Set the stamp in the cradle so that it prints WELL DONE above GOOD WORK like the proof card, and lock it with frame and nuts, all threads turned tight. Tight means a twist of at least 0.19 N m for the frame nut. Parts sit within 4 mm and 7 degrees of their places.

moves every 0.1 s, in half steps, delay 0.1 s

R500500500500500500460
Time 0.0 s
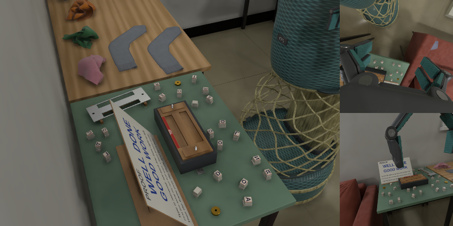C545 R617615432500600500534500406112e532568516

R492500500500500500460
R477502501500500500460
R448504501499502501460
R418506500499502504460
R391508500499502504470
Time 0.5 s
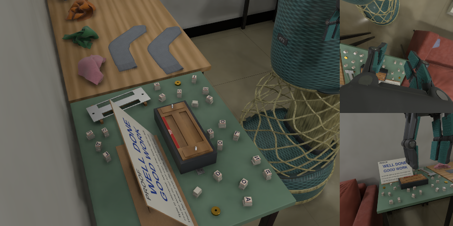C545 R611615432499600500533500406056e529569519

R374510501499504504500
R363512501499502504500
R361512503497498506500
R361514503495496506500
R363514504493494507500
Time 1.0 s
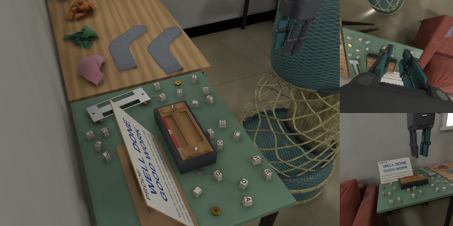C545 R572619433496600498533499406026e515577534

R363516504493492510500
R366516504493488510500
R367518505490486510500
R366518507490484510500e467540556
R366516507492484512500e471540549
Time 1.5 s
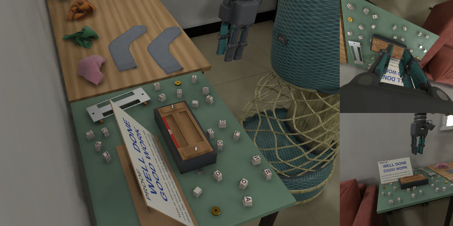C545 R535624434489599490543495410026e504586550

R366516501492486512500e476534543
R367514500492488512500e480530539
R364510500493490513500e483530533
R363510498493490513500e487524526
R364510494493490513500e491518516
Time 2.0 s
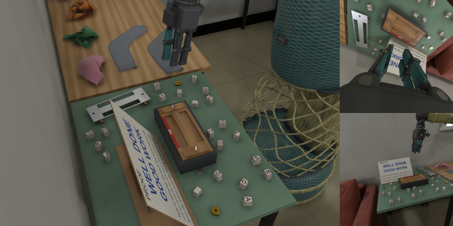C545 R497628435482597482554495416026e497596562

R362508493495492514500e492520509
R362506493495494514500e493522502
R365512493493494513500
R368522492493494513500
R384536493496496513500
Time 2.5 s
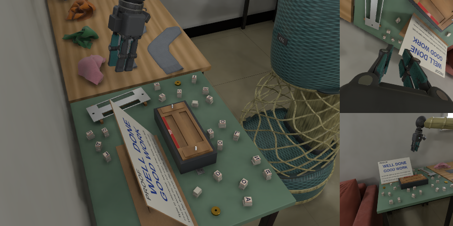C545 R459632434474593476560497420026e495603563

R408548497496498513500
R442568498493498510500
R472588501493500507500e485552522
R477604495496502507500e486560509
R470616486499504504500
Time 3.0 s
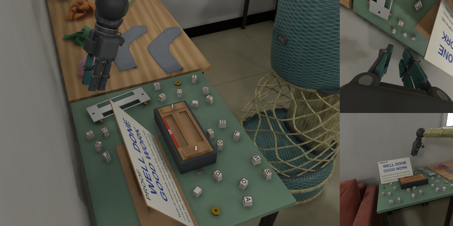C545 R441651434467590473562499421026e492613564

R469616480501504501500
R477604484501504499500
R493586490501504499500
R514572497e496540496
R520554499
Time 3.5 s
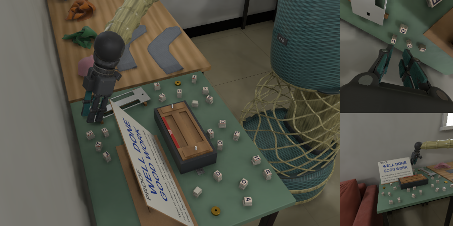C545 R436679431466591475559500419026e491627560

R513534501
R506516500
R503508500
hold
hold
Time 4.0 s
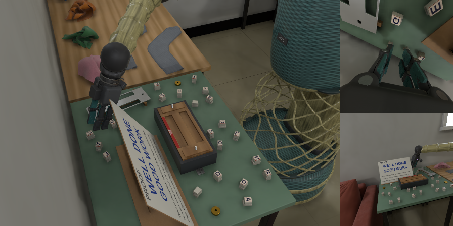C545 R438687431466591475559500419026e490632561

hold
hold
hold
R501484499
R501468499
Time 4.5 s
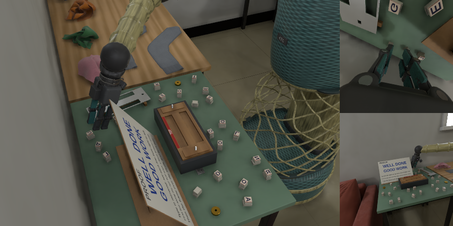C545 R438686431466591475559500419026e490632561

R501450499
R501440501
R510438515
R521448533501500499497
R526472546503500497500
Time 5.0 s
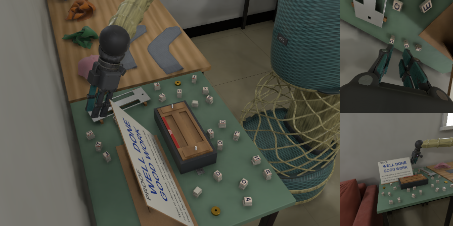C545 R440672433466591475559500419026e490624562

R527504550504502496500e495504550
R520544546505502491500
R514572538508502488500
R508580527508504488500
R503570514507504490500
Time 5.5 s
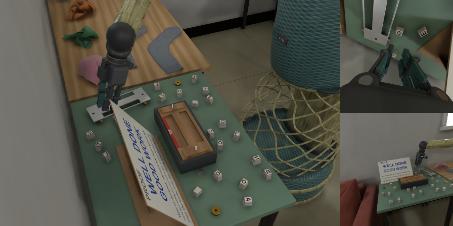C545 R445680445471594480558500418023e489626573

R500548506
R500530500
R500514500
hold
hold
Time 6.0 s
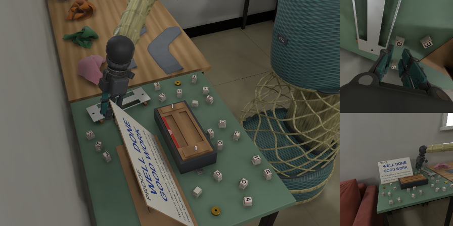C545 R445690446474595482556500417023e489631573

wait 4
R503508500e498510496
R503518500501502501500e500514500
R500524500
R500524500
R500518500
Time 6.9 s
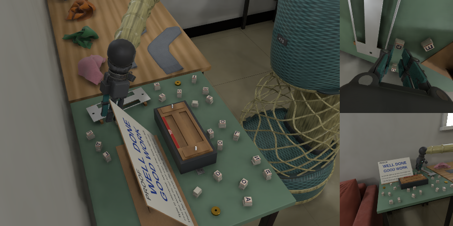C545 R445694446474595483556501417023e489633572

R500512500
hold
hold
R501498499500500500477
hold
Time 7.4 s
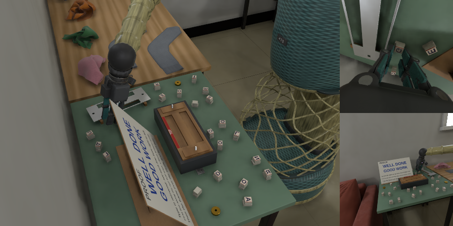C545 R445696446474595483556501417023e488634572

R500500500
hold
hold
hold
R503488500500502500500
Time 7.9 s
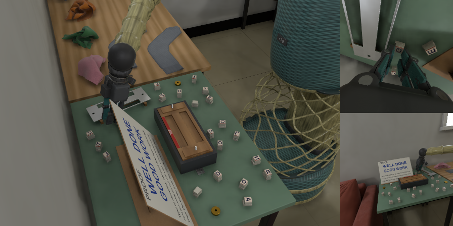C545 R445696446474595483556501417019e489634572

R508474500501506499500
R524458500501518496500
R541450500500532492500
R557450501501548490500e504470484
R568452500502558489500e505472477
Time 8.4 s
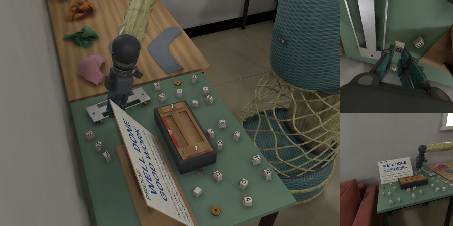C545 R452687446475596487539498408019e489629572

R575460498502564489500e505476472
R579464500502566489500
R579468500504566493500
R581474501505568494500
R581480501506568497500
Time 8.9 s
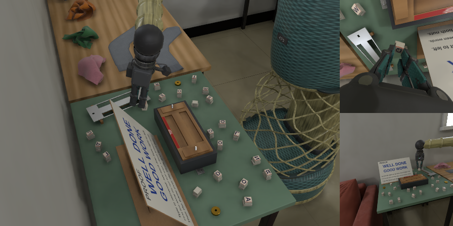C545 R473676446479598503479499402019e490622565

R581486501507568498500
R581490501507570501500e513470463
R579492500507568504500e518452460
R576494500507564504500e523436461
R571500500507558504500e524438462
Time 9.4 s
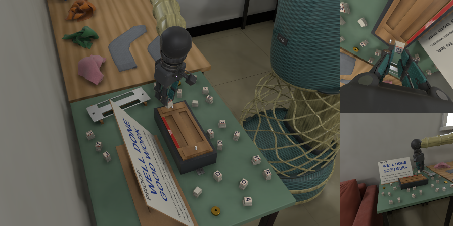C545 R495673446485597520424502435019e494613555

R554506501506548505500e519462468
R541514500506536505500
R526516502503522503500
R513514501501510501500
R504508501
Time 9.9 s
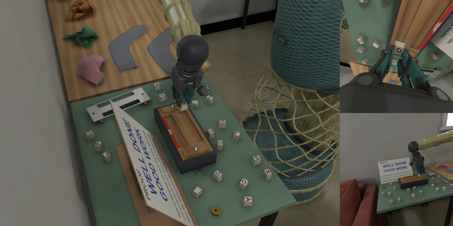C545 R507676447489595529407500464019e498604548

R501504499500502500500
hold
hold
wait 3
R500508500500502500500
R497516500
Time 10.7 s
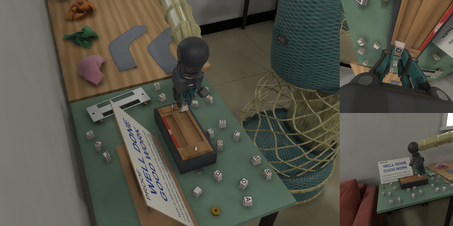C545 R507676446489595529406500465019e498604547

R497520500501502499500
R499518501
R501514501
R501512501
R500508503
